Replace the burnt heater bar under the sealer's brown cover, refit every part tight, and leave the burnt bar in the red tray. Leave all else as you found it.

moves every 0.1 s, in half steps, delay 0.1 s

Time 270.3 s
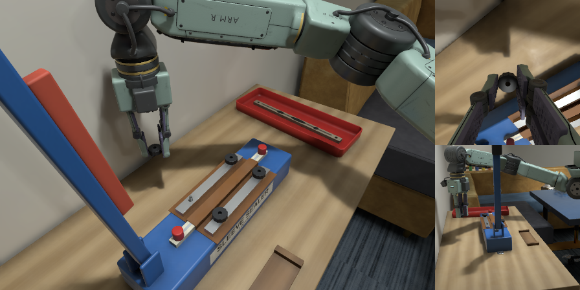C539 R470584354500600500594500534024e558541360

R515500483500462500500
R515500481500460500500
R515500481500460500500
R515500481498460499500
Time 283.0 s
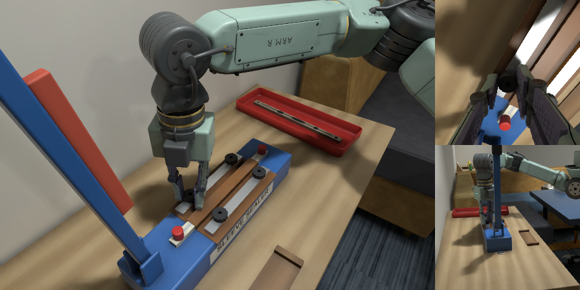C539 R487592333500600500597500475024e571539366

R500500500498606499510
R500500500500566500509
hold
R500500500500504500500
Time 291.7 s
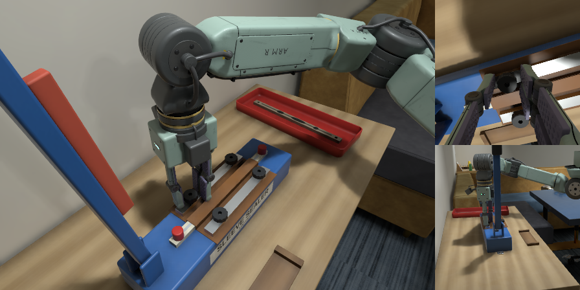C539 R487593333500600500576500565033e569548368

R500500500500388500500e504494500
R500500500500388500500
R500500500500388500500
R500500500500388500500e504492500
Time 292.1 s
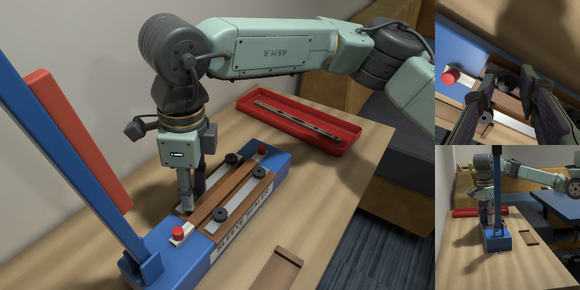C539 R487593333500600500502500600033e568549368

R500500500500386500500
R500498500499388502500
R500500500499388502500e502498501
R500500500502390501500
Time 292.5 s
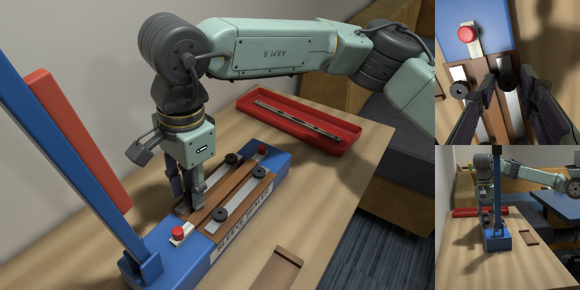C539 R487592333500600500427500569033e568550369

R500498500502388501500
R500502500500388500500e500500500
R500502500500386500500e503486497
R500498500500386500500
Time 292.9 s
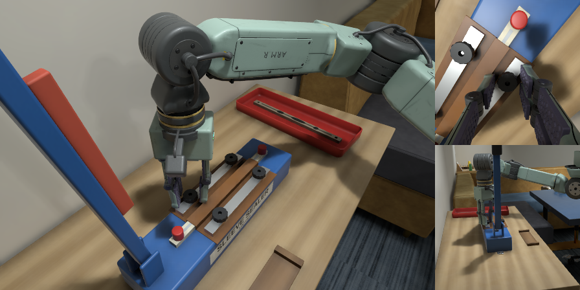C539 R487593333500600500400500494033e568549369

R500498500500388500500e496508500
R500500500500388500500e503492499
R500500500500388500500
R500500500502386501500
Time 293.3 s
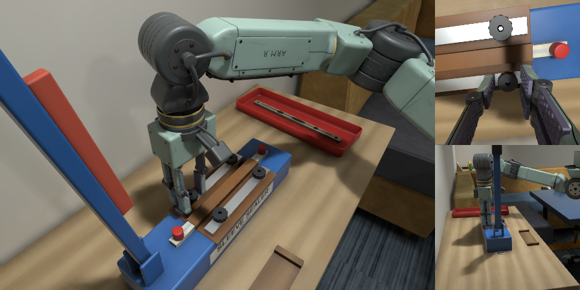C539 R487592333500600500437500422033e568549368

R500500500500388500500
R500500500500394500483
R500500500500432500500
R500502500500468500500
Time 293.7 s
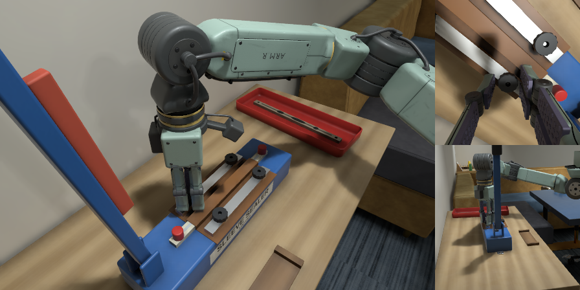C539 R487592333500600500513500401032e567552369

hold
R500500500
hold
hold
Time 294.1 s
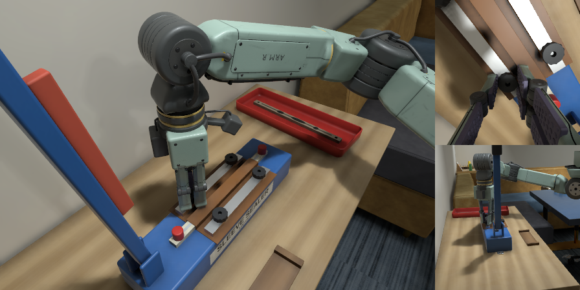C539 R487592333500600500528500404025e567553369

R500500500500544500500
R500500500500588500500
R500500500500604500500
R500500500500608500500
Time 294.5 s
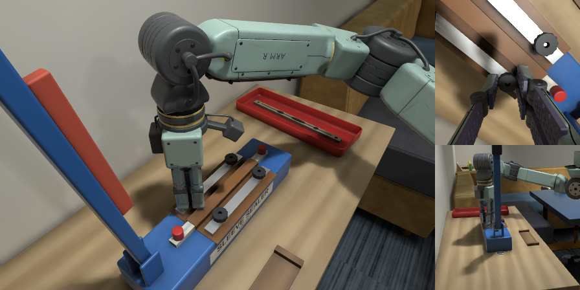C539 R487592333500600500497500400024e568551369

R500500500500608500500
R499500502500610500500
R499500502500606500500
R499500502500608500500
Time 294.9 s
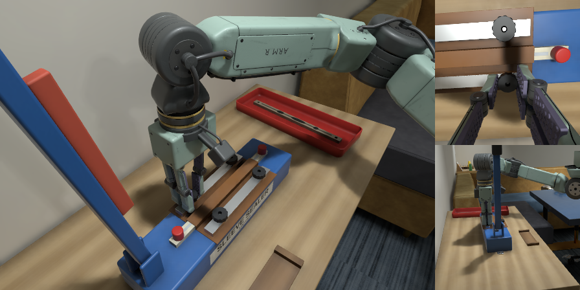C539 R487592333500600500427500432024e569547368

R499500502500610500500e508468493
R499500502500608500500
R499500502500608500500
R499500502500606500500e501494498
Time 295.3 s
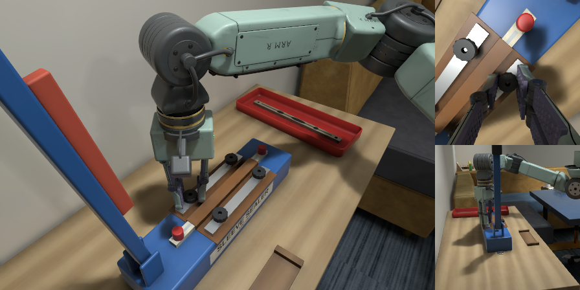C539 R487592332500600500400500505024e571540367

R499500502500610500500
R501500503500608500500e503490497
R501500503498608499500e499506502
R501500503498608499500
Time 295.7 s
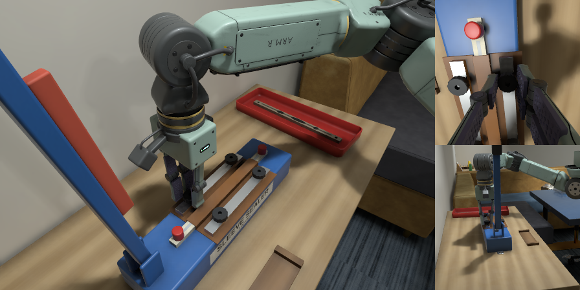C539 R487592332500600500433500574024e571538366

R502500501498610499500e499506502
R502500501500608500500e497510503
R502500501500606500500
R502500501498608499500e501494498
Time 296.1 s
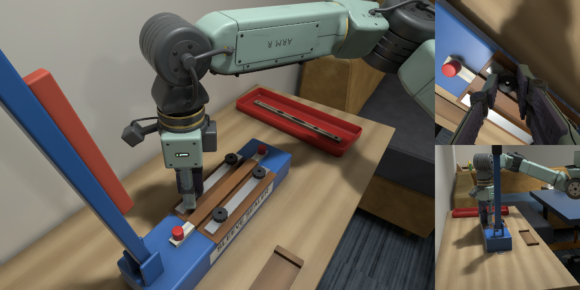C539 R487592333499600500506500600024e571539366

R502500501498606499500e499504502
R502500501498606499500
R502502501498608499500e499504502
R502502501498610499500e499506502
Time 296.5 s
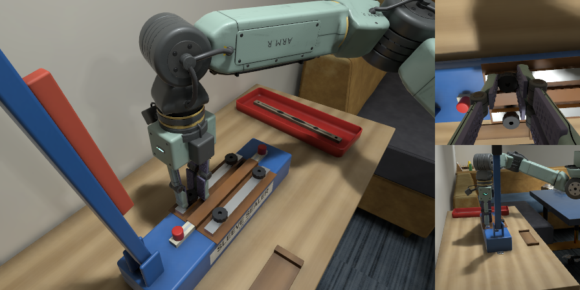C539 R487593333500600500575500567024e571538366

R502502501498608499500e497508501
R502502501501610498500e497506501
R502502501501610498500
R500502500501602498500
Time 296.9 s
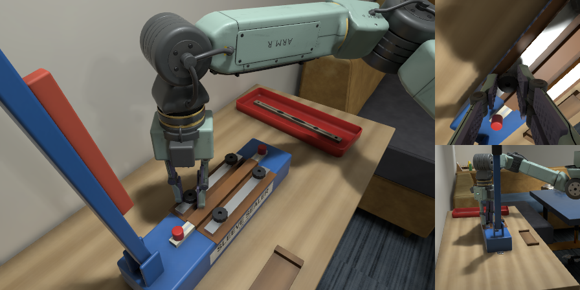C539 R487593333499600500600501493025e571539366

R502500501500566500500
hold
hold
R500500500
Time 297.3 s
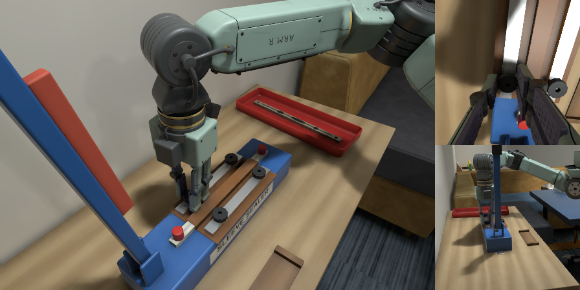C539 R487593333499600500585501448024e572536365

R500500500500502500515
hold
hold
hold
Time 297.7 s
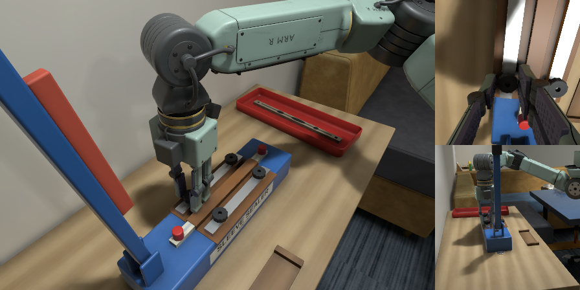C539 R487593333499600500585501447032e572536365

hold
hold
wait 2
R500486500500490500500
R500468500500480500500
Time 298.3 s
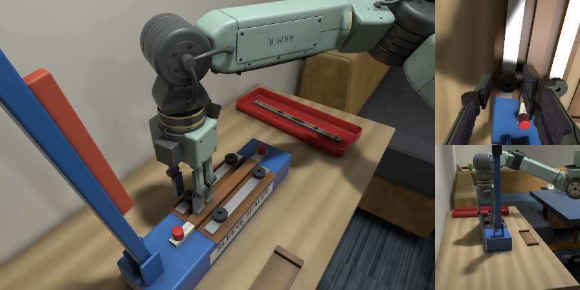C539 R487592333500600500585500448039e572536365

R500442500500478500500
R503422499498478499540
R515420491500478500540
R532432484501476498540e515480496
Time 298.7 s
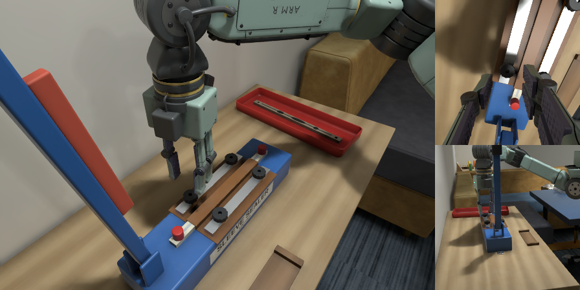C539 R488579333500600499593500462043e572532364

R557454471501478498540
R577472461500478500540
R588480457500478500540
R586482456498478499540
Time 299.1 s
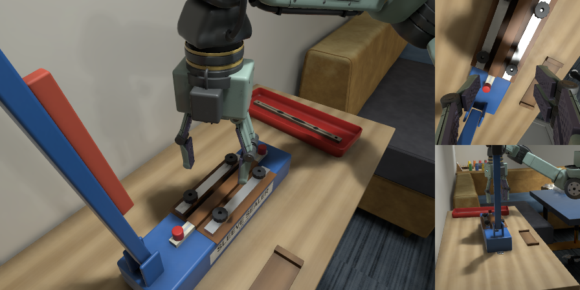C539 R501570326499600500598501479075e579528364

R584484457499478497540
R580486460499478497500e539504511
R561490468499478497500
R537494482498478499500
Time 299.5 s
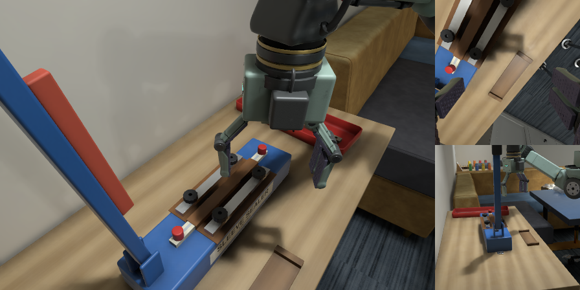C539 R518566317499600500600501495110e590527367

R518498490498486499500
R506500496
hold
hold
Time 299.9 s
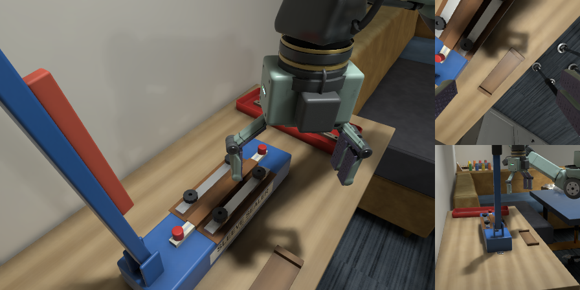C539 R522566315500600500600500503120e592528368

hold
hold
hold
hold
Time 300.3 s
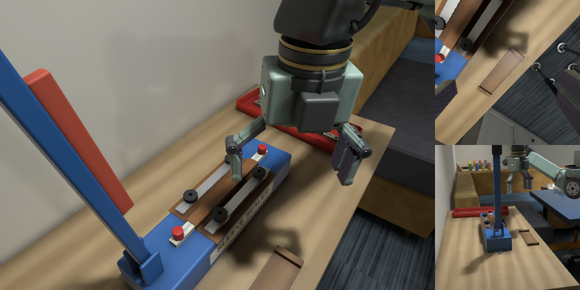C539 R522566315500600500600500503120e592528368

hold
hold
hold
hold
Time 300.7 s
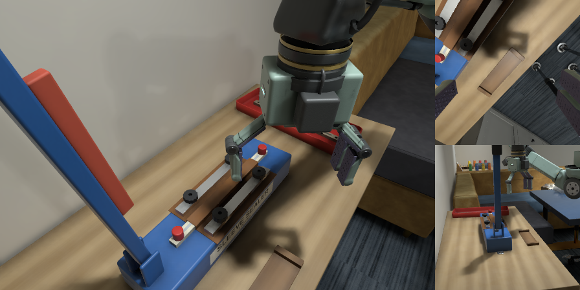C539 R522566315500600500600500503120e592528368

done
